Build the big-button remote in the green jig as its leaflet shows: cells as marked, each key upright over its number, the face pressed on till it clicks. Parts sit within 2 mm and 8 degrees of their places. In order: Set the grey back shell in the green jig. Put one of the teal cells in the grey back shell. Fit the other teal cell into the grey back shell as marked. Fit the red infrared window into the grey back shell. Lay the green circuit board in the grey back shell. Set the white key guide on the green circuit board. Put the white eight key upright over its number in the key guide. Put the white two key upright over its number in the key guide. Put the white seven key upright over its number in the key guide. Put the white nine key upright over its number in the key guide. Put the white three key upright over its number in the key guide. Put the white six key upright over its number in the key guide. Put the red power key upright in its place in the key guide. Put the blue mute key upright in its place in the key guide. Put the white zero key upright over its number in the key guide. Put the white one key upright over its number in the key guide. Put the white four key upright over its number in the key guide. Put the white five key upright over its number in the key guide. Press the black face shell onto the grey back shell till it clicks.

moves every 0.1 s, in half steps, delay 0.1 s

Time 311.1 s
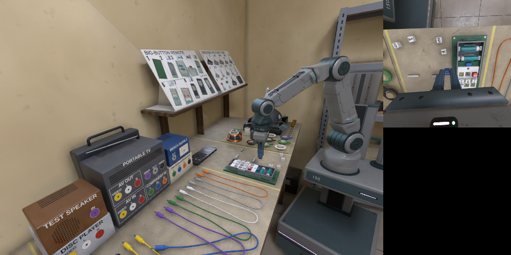C519 R569606431500600500446500416014e650518448

R473504487501504502500
R462508482501506502500
R457514479
R469520486500504500500
R486518494e482510503
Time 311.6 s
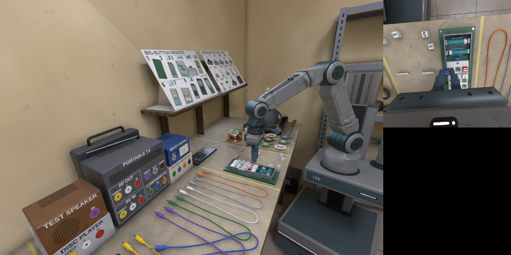C519 R561608427500600501443500418014e642522446

hold
hold
hold
hold
hold
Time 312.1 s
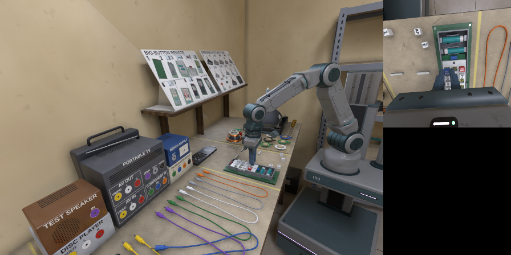C519 R560609426499600501442500418014e641523447

R500504500
R498510501498500499500
R498514501
R500512500
R502508499
hold
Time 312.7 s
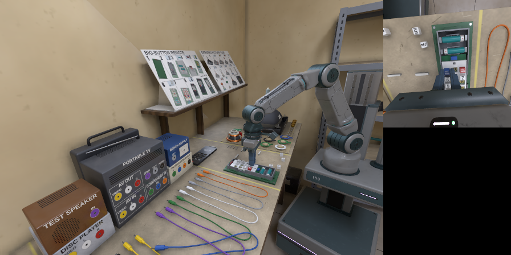C519 R560612426500600499442500418014e640523447

hold
hold
R500500500500500500505
hold
hold
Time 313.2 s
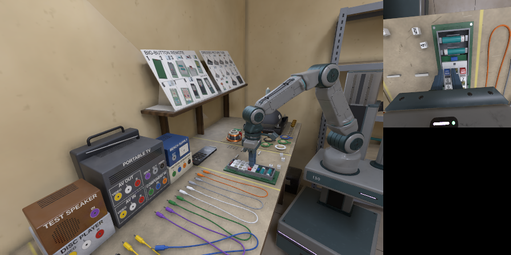C519 R560612426500600499442500418019e640523447

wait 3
R498492501
R501484502
R505480505500494500500
R517484508500484500500
R537490519500460500500
R556494530500436500503
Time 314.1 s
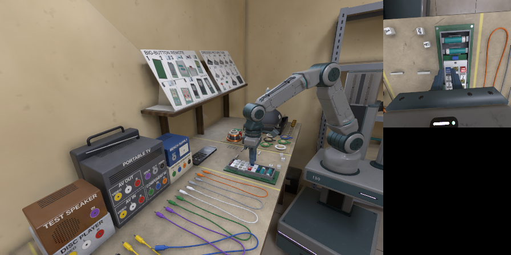C519 R562609427500600499448499414019e644521448

R571496538500420500500
R574498539500414500500
R576498541500410500500
R577500543500410500500
R579500542500410500500
